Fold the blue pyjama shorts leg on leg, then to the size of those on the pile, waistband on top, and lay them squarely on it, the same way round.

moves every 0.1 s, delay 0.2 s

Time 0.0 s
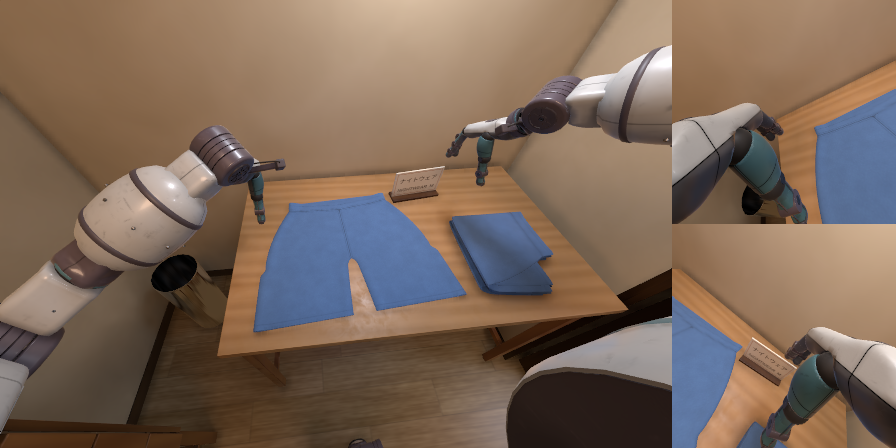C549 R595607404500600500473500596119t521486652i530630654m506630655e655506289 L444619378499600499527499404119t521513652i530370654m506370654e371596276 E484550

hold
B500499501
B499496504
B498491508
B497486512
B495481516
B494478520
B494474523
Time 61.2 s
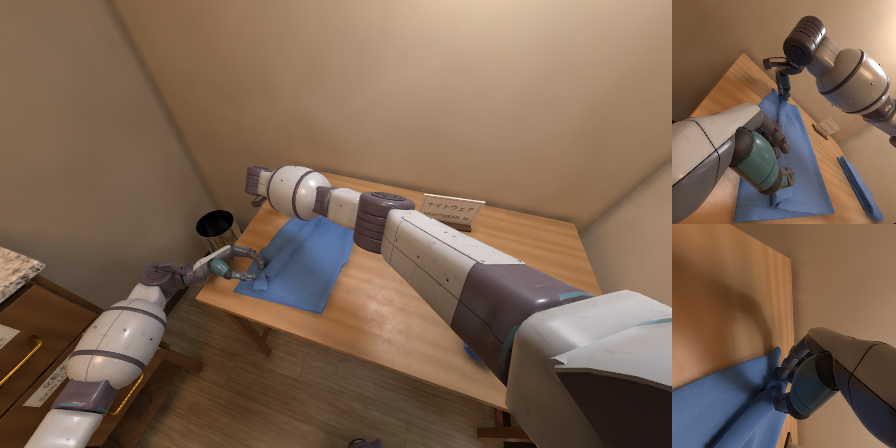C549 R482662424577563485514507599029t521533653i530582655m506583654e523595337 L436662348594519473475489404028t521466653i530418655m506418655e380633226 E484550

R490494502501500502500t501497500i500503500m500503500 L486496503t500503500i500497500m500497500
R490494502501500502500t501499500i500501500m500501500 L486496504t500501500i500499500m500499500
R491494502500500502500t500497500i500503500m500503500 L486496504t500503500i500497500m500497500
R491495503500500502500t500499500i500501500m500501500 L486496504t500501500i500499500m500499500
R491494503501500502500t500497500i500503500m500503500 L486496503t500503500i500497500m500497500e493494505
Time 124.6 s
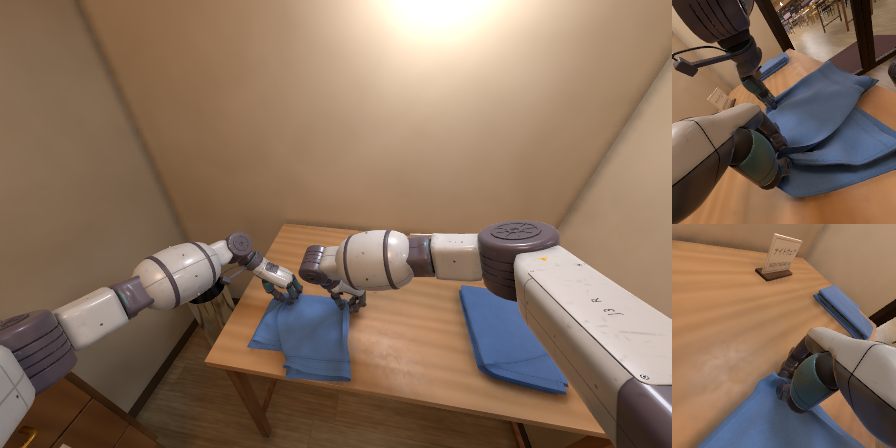C535 R507674381489599498598511517003t523550650i529574653m506572652e578572331 L454674387510599500401510510002t523448649i530426653m506424652e373594299 E500535

Lt502480491i500519493m500508497
R498504501t502523490 L502504501m500508498
R498503501 Lt502479491
Rm501493497 Li499519493
Lt502478491i499520493m501508497
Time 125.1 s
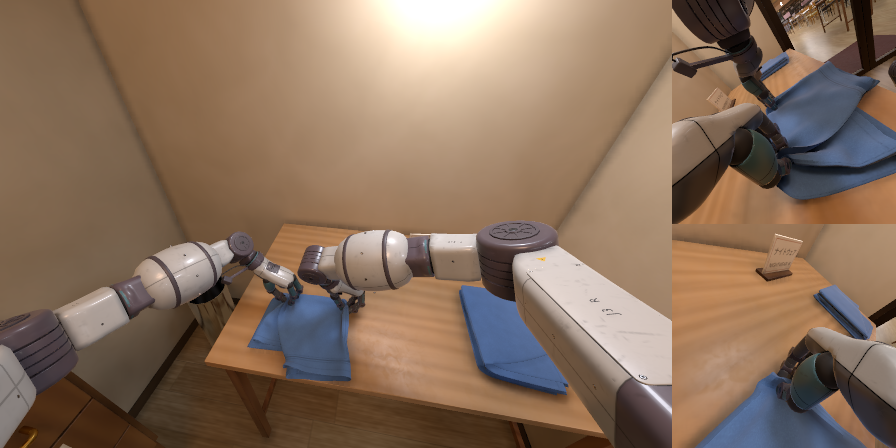C535 R507674381489599498598511517002t523550650i530574654m506572652e578572331 L455674387510599500401510510001t523448649i531426654m506426653e373594300 E500536

Rt502523490i499479492
R499504500m500493497 Lt502477490i499520492
L500504500i498520492m500509497
hold
Lt502476490
Li499521492
hold
Lt503476489i500522491m500509496
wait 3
R499502500 L501503501
R499500500 L501501501
R498496499i499478492 L501497500
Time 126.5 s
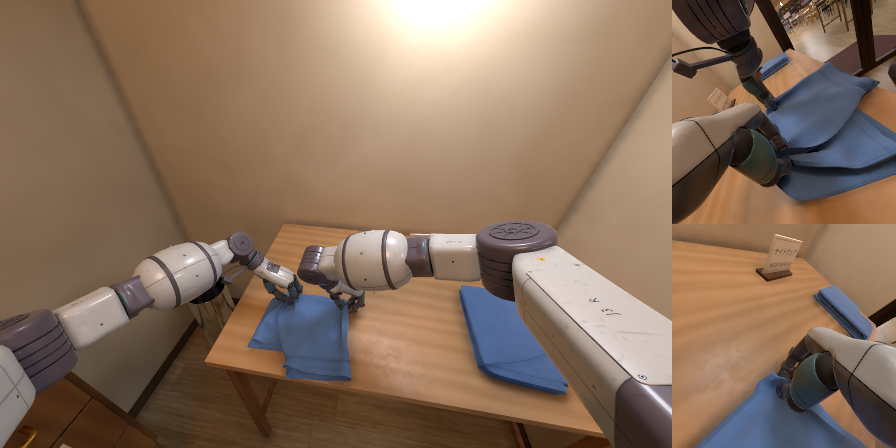C535 R506674381489599498598511517002t523551650i530575654m506571653e578573331 L455673387510599500401510510001t522448650i529427655m505427653e373594300 E500535

R498492498t502523490 L501492499t503475489
R498488498t502524490 L501488497
R499486497m500493497 L501486496
R499485496500499500500i499478492 L501485495i500523491
R499486495t502525489m501492497 L500485495499499500500m501509497
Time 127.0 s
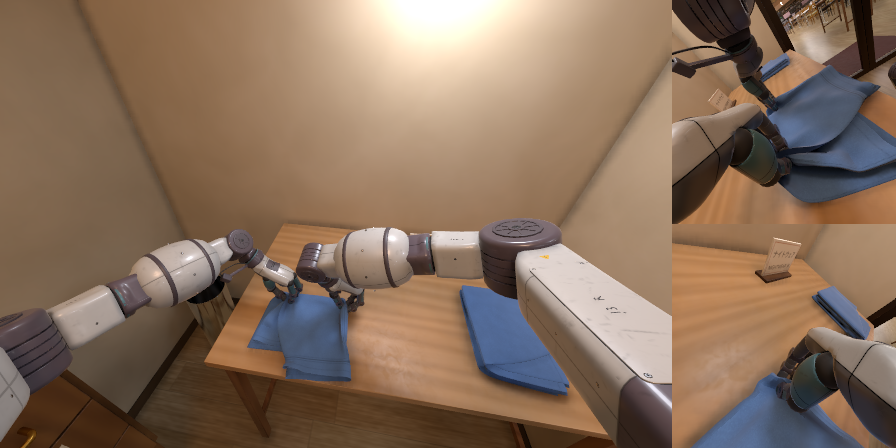C535 R506670379489599498598511517001t523551650i530574654m506571653e579571331 L456670385510600500401510510000t522448651i529426655m505428653e372593298 E500536

R499486495499499500500i500477491e503490502 L500486494499498500500
R498486495499498500500t503526489i500477491e503489502 L500486494
R499485495e503490501 L500486493500499499500t502474488m501509496
R499486494500499500500t502527488m500492496 L500485493500498499500i498523491
R500486494500498500500i499476490 L500486491
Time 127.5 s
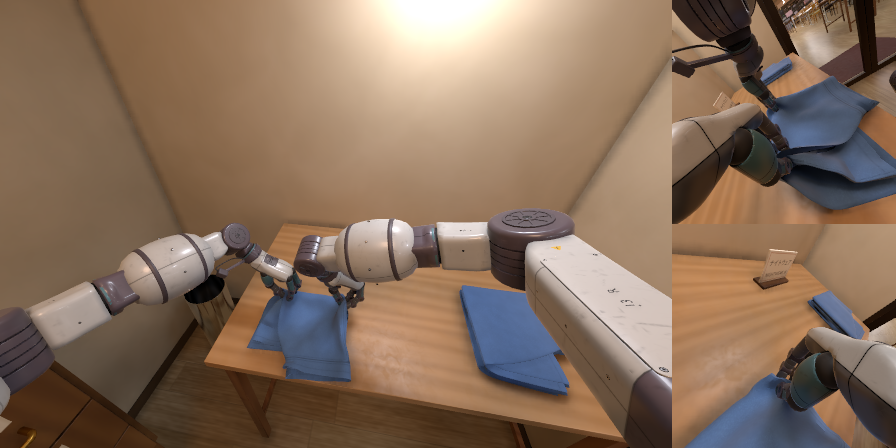C535 R505662377489599498598511519001t524550651i531573655m506570653e581566331 L456662383509600500401509508000t523449651i531427655m506430654e367589297 E500536

R500486493m500492496 L500486491499499500500t502473488e490491495
R499485494499498500500 L499486492500498500500
R499486493 L500486491
R499487493 L499487489499499500500
R499487493500498500500 L499486490499499500500m500509496
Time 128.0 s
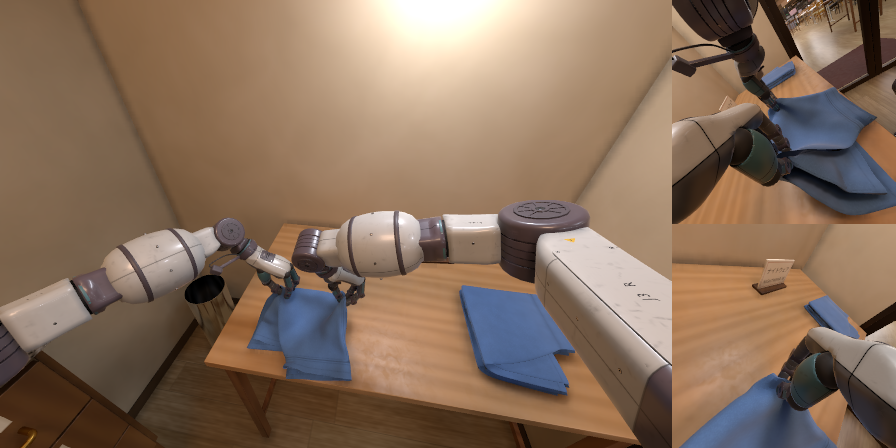C535 R505654374489599497597512522000t522551651i527574655m505569653e584562332 L456653379510600500401510505000t523449651i533428655m506430653e362585294 E500535

R500486493 L499486490500498500500
R500486492500498500500e503490500 L499486489500498500500i496523490
R500487492e503489501 L499486487t502472487
R500487492499499500500 L498487487499499500500
R500489492499499499500 L498489488499499500500
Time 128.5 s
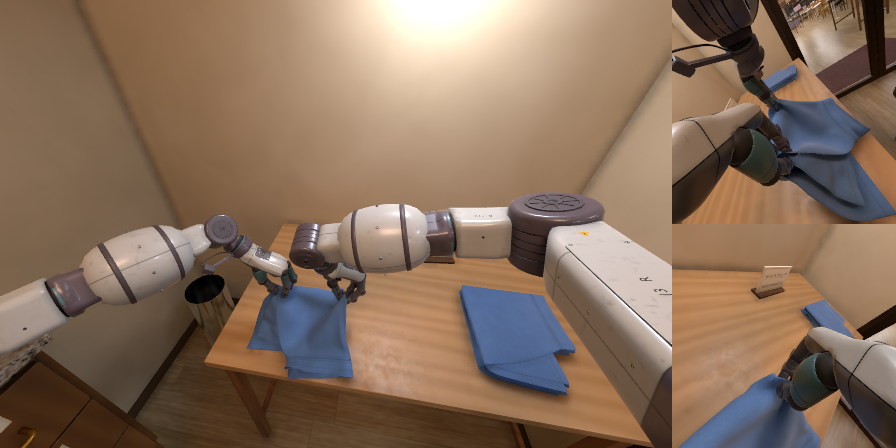C535 R504646370489599497596511525000t522551651i527574655m505569653e586558331 L455646373510600501400510502000t522449651i531428655m506431653e357582290 E500536

R499488493500498500500 L498488491500499499500
R500492494 L499492492500499499500
R501496496 L500496494
R500498499
R500499501499500499500
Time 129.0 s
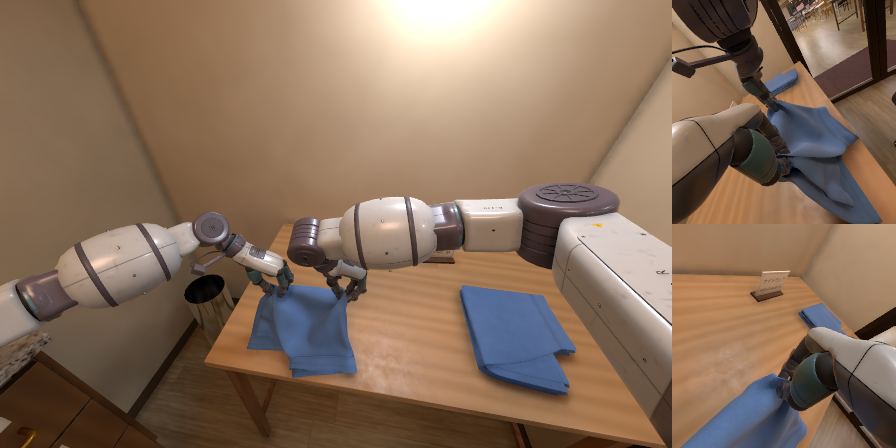C535 R504640366489599497596511527000t522551651i527574655m505569653e588554331 L454640367510599501401510500000t521449651i527427655m506432653e352579285 E500536

hold
hold
R500500499
hold
hold
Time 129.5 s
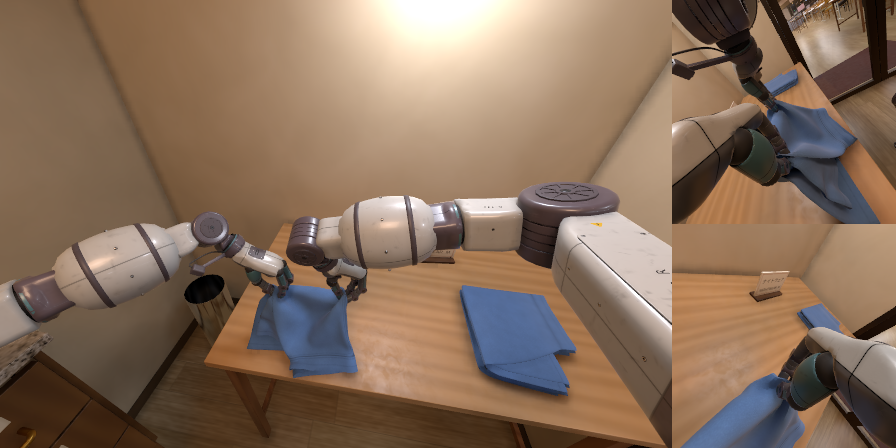C535 R504639366490599496596511527000t522551651i527574655m505569653e588554331 L455639366510599500401510499000t521449651i527427655m506432653e352579285 E500536

hold
R500498498 L499497498500499501500e497494499
R500494496500499500500 L499494495500498501500e495492496
R500489494500497501500 L499488491500498500500e493492493
R500485492500496501500 L499486487500497500500
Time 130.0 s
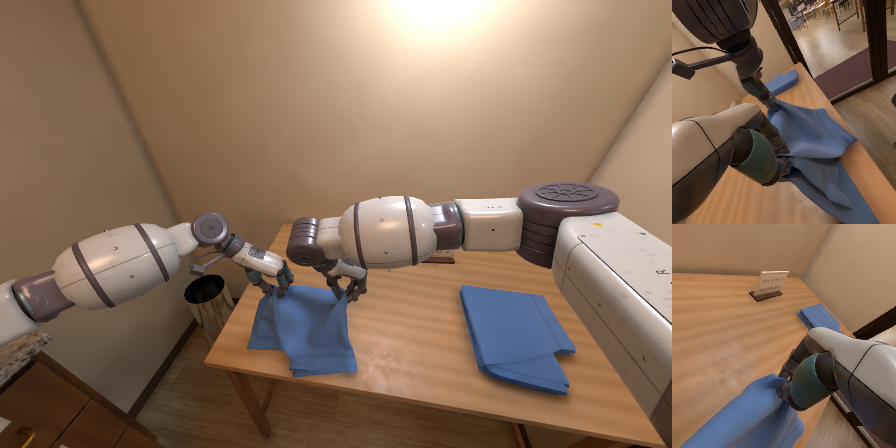C535 R504639365490599496596511527000t522551651i527574655m505569653e588554331 L454639366510600500400510499000t521449651i527427655m506432653e352578285 E500535

R500483491500496500500 L498484487500496500500
R500481493500496500500e502479501 L498482487500496500500
R499482494500496500500e499470502 L499481487500496499500
R499481495500496500500e500474501 L499480488500496499500
R499481496499496500500e501483499 L500480488500496500500
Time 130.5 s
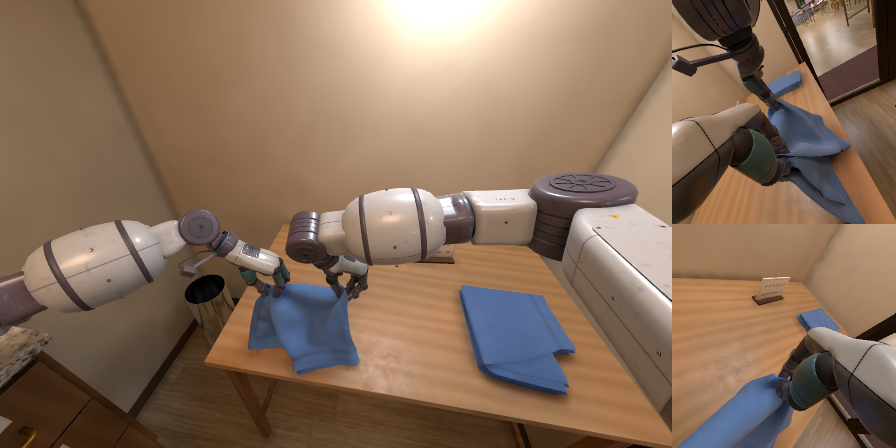C535 R504632362489599496594512533000t522551651i527574655m505569653e590548331 L454631360509600501401509493000t521449651i527427655m506432653e347573280 E500535

R500481497499496500500 L500481488500496500500
R499480499500496500500 L501480489500496500500
R499481499500496500500e501478499 L500481489499496500500
R499479500500495500500e498468499 L500480490500495500500
R498479501500494499500e500471498 L499480490500494500500
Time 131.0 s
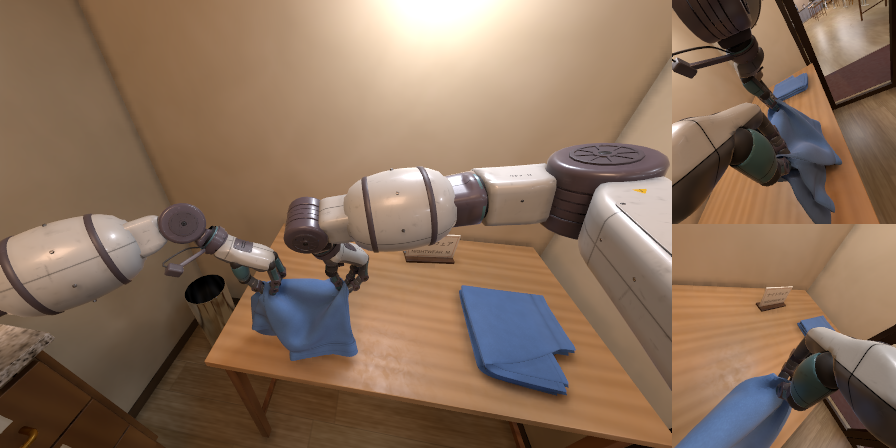C535 R503622360489599496591512540000t523551651i527574655m505569653e591538331 L453621354509600503402510485000t521448651i527428655m506432653e342568275 E500535

R498480502499492499500e502482497 L501480490500492499500
R498479505499491500500e505484496 L502478491500491499500
R499479508500491500500 L503479492499491500500
R498481509500491500500 L503481492499491500500
R498482510500492500500 L502482494500492500500
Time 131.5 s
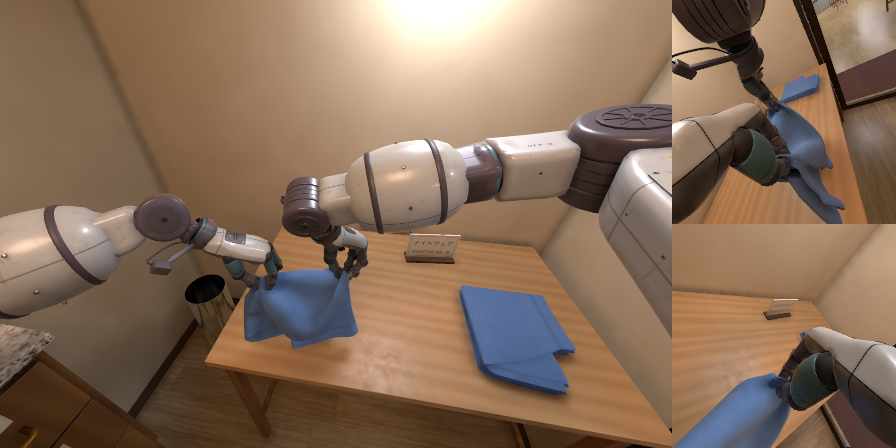C535 R503611361490599494585511552000t523551651i527574655m505568653e592525330 L454610349509599504404510472000t521448651i527428655m506432653e338563270 E500535

R498485508500493500500m501493497 L502485495500494500500
R499490505500495500500 L502490496500496500500
R499493504500497500500t502527488 L501494498500497500500
L501497499
hold
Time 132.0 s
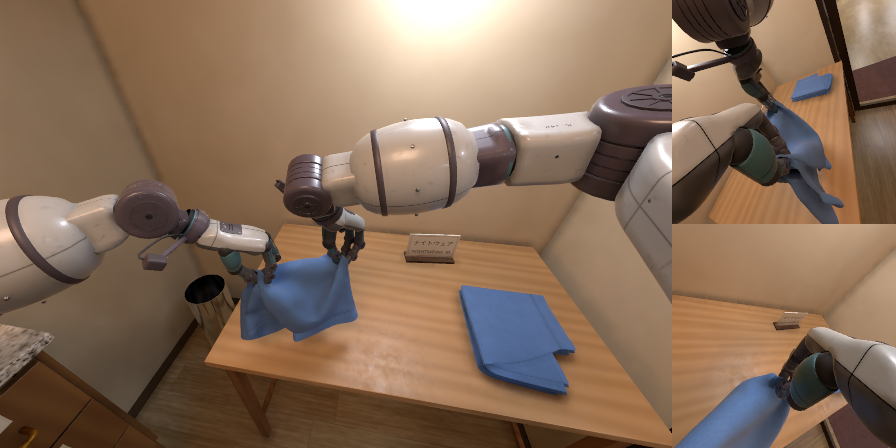C535 R502602365491599492577511563000t524551651i527574655m506568653e594521328 L455602346508600505409510460000t520448651i527428655m506432653e337559267 E500535

hold
hold
hold
hold
hold
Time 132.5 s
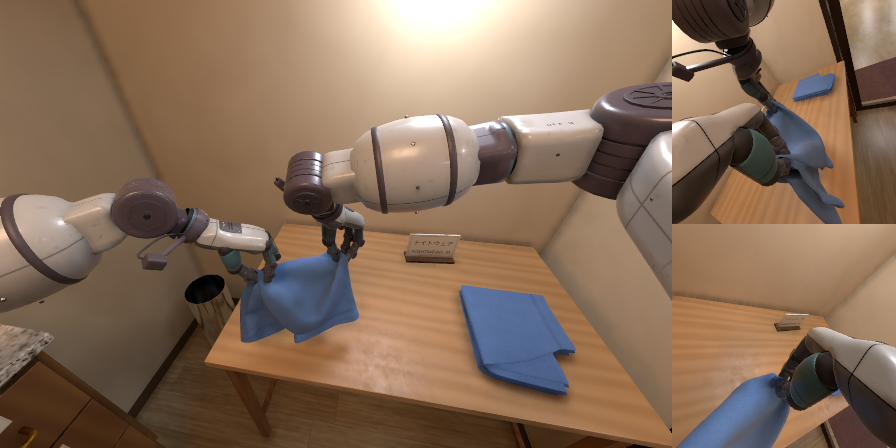C535 R502602366491599492577512563000t524551651i527574655m506568653e594520328 L455601346508600505409510459000t520448651i527428655m506432653e337559267 E500536

hold
hold
hold
hold
hold
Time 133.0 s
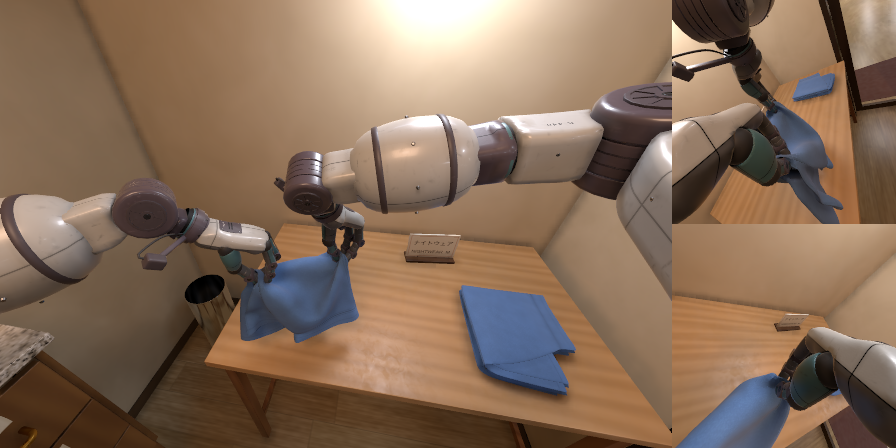C535 R502602366491599492577512563000t524551651i527574655m506568653e594520328 L455601346508600505409510459000t520448651i527428655m506432653e337559267 E500535

hold
hold
hold
hold
hold
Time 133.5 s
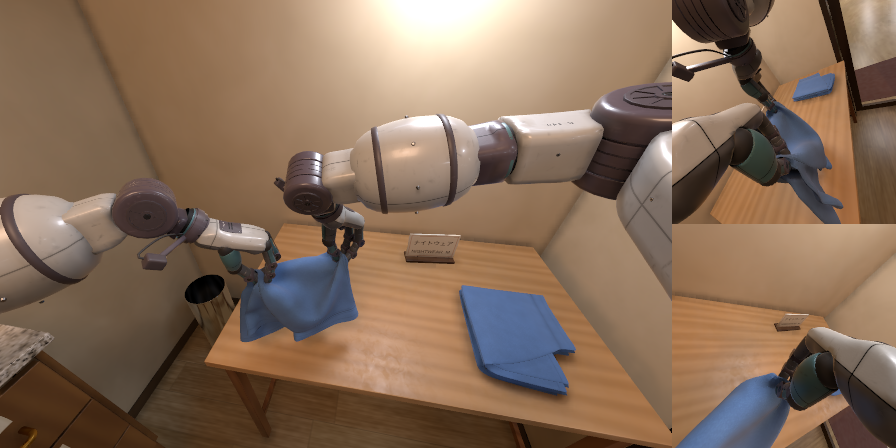C535 R502602366491599492577512563000t524551651i527574655m506568653e594520328 L455601346508600505409510459000t520448651i527428655m506432653e337559267 E500535

hold
hold
hold
hold
hold
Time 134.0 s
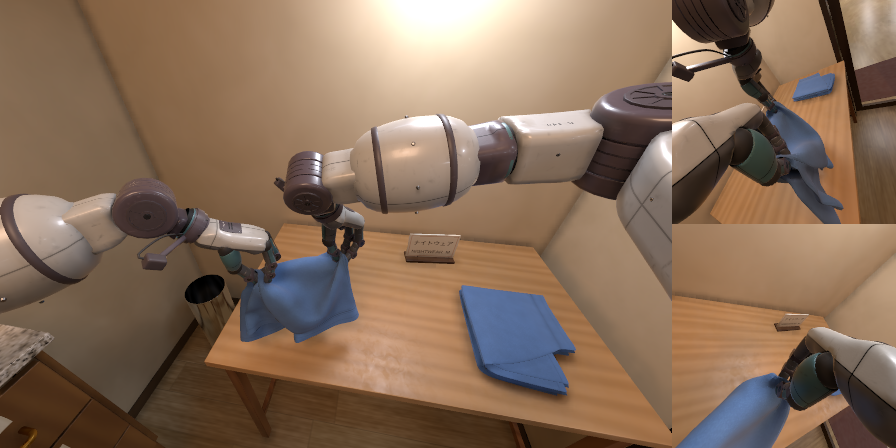C535 R502602366491599492577512563000t524551651i527574655m506568653e594520328 L455601346508600505409510459000t520448651i527428655m506432653e337559267 E500535

hold
hold
hold
B499499493
B498496479
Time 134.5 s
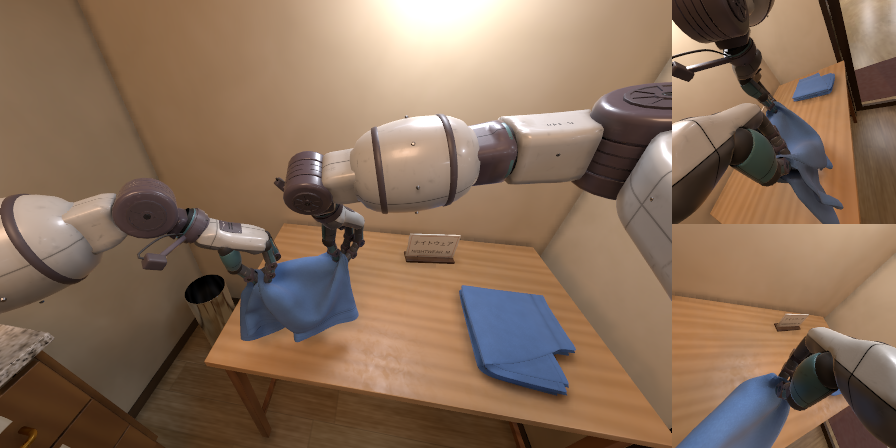C535 R502602366491599492577512563000t524551651i527574655m506568653e594520328 L455601346508600505409510459000t520448651i527428655m506432653e337559267 E500535

B496493462
R504499500501500501500 B494491448
B492489438
B491488433
B492488433
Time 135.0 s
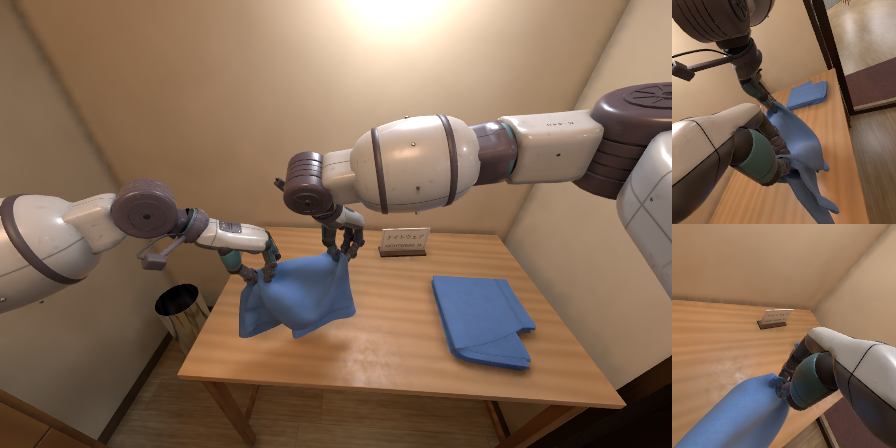C535 R502602366491599493577511563000t524551651i527574655m506568653e590520331 L456601346509600505409510459000t521448651i527428655m506432653e335559263 E500536

B493490438
B494492449
B495494463
B497496480
hold
